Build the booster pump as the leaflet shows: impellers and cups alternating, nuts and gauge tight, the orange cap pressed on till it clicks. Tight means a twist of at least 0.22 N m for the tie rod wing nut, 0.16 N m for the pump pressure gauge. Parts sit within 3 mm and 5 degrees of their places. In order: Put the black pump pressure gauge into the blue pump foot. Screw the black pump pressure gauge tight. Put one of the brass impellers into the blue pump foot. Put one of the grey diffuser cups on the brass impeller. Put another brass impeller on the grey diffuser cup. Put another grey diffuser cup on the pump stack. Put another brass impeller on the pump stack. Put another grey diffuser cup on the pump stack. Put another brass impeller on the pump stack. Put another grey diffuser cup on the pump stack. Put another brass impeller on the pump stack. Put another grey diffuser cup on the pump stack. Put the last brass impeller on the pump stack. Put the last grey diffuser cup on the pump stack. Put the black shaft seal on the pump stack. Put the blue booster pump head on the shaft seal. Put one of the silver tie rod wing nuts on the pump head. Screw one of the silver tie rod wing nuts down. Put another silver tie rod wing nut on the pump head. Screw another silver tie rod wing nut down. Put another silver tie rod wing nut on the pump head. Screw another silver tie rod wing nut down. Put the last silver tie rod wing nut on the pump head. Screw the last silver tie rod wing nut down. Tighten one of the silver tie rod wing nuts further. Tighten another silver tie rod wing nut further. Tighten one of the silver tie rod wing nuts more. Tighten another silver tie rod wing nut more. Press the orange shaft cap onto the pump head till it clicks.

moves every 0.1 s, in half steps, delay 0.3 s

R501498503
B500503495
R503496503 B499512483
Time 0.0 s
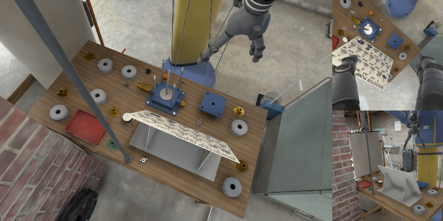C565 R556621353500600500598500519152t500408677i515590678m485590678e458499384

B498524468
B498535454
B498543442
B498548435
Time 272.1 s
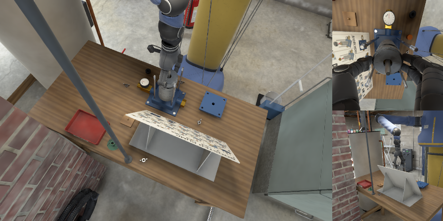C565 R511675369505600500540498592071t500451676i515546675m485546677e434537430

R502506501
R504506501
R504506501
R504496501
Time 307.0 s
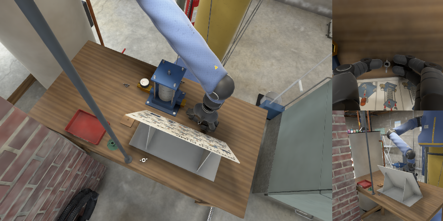C565 R553726336500600500586500448023t500476658i515522660m485522660e482588400

Rt500503500i500495500m500495500
Rt500503500i500495500m500495500
Ri500496501m500496501
Rt500503501i500496501m500496501
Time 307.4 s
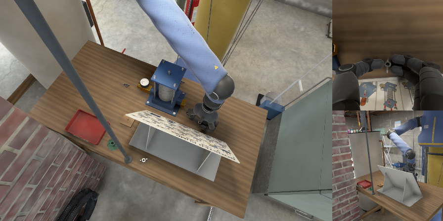C565 R553726336500600500586500448015t500480658i515518660m485518660e482588400

Rt500503501i500496501m500496501
Rt500499500i500495500m500499500
Rt500501499i500499499m500499499
Rt500503498i500498498m500497498
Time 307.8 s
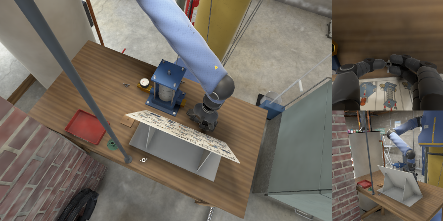C565 R554726336500600500586500448007t500483659i515513660m485513660e482588400

Rt500506497i500498498m500496498
Ri500497499
Ri500496499
R501500503m500496499
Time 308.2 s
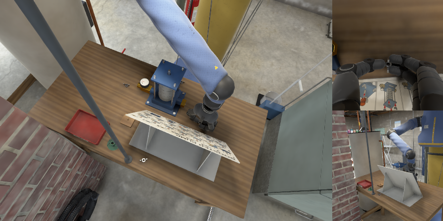C565 R553726336500600500585500448007t500483658i515512659m485513659e482588400

R501494503
R500482504500498500500
R498458506500494500500
R492436505500490500500
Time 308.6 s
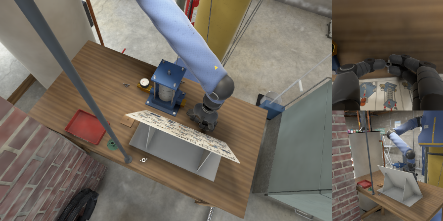C565 R553726336500600500586500448006t500484657i515512659m485513659e482588400

R483416511500482500500
R475400516502474501500e463424503
R468388518502466501500t500505498i500496498m500495498e457410507
R461382519502460501500e452408514
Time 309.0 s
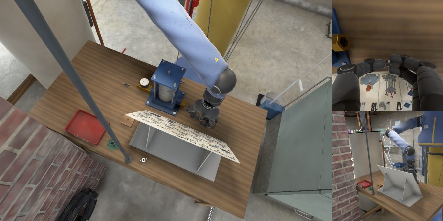C565 R552716337500600499589499454006t500484657i515512660m485513660e478583401

R459382523502458501500e452410518
R459380523502458501500e453408523
R457388524502458501500e455412528
R452396525502458501500
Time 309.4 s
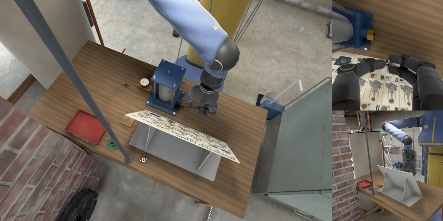C565 R543691341500600499598500479006t500484658i515512660m485513660e467564403

R444418528502460501500
R437440532504460501500
R437468532504466501500
R446488529503474499500e459480536
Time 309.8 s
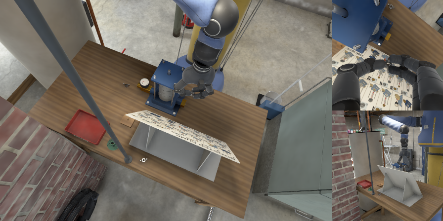C565 R533668346500600498599500511006t500484658i515512660m485513660e456544410

R460500521502482501500e472494524
R477502515502488501500e482502514
R491502507e491504507
hold
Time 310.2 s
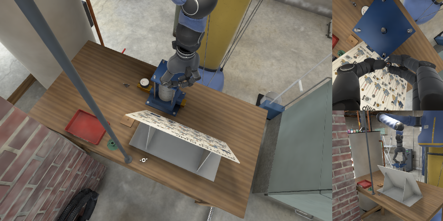C565 R519663353501600500594500533006t500484658i515512660m485512660e445536419

hold
hold
R502500501
R502504501
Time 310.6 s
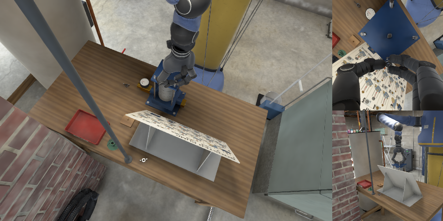C565 R517664354500600500593499537006t500484658i515512660m485512660e443535421

R504506501
R504506501
R504508501
R504508501
R502496501
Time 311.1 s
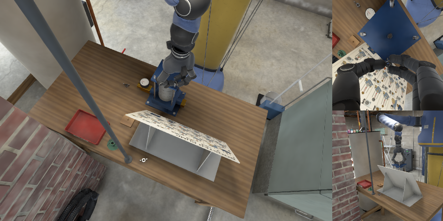C565 R517665354500600500593499537006t500484658i515512660m485512660e443536421

R501496503
hold
R504498501
hold
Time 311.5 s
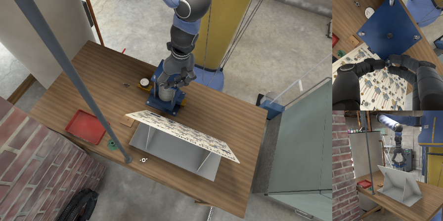C565 R517665354500600500593500537006t500484658i515512659m485513660e443537421

hold
hold
R504498500
R503500497
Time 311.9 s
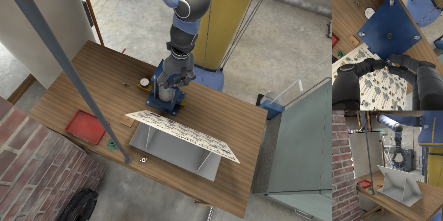C565 R517666354500600500593499537006t500484658i515512659m485513660e443537421

R505500498
R506500500t500505499m500494497
R506500502
R505500504
